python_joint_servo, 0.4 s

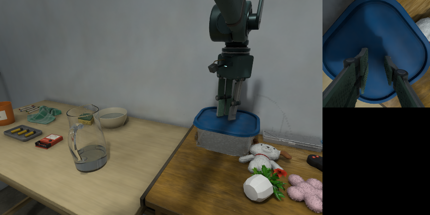R joints 6 38 106 0 90 40, 1020 -105 1030, 0 0 -100, -71 -70 0, 36. Torso joints 74. Camera 326 -159 1297, 84 41 -36, 43 -90 -1
arm.servo_j([0.105, 0.670, 1.854, -0.002, 1.568, 0.691])
arm.gripper.move(0.036)
torso.move(0.074)

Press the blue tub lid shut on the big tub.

arm.servo_j([0.110, 0.550, 1.814, -0.004, 1.569, 0.686])
arm.gripper.move(0.113)
